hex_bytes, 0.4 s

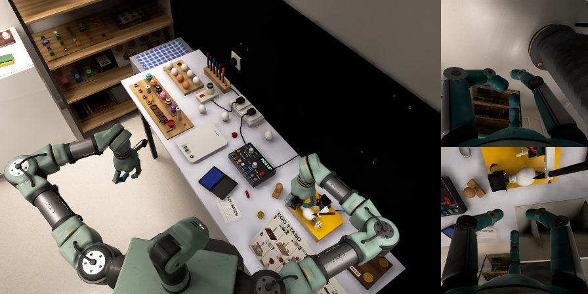R 292 1169 589, 0 100 0, -9 0 -100, 45, tips 0 -30 147, 26 15 147, -26 16 147. L -333 1093 654, 0 100 0, 98 0 -18, 10, tips 0 0 147, 16 -10 109, -16 -10 108. Base. Camera 1362, 0 81 58, 100 0 0

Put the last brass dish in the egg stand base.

7F37F5800800800800AF080080080080080080080080080080A7F1809800800800EE4800800800800800800800800800A49A367FB
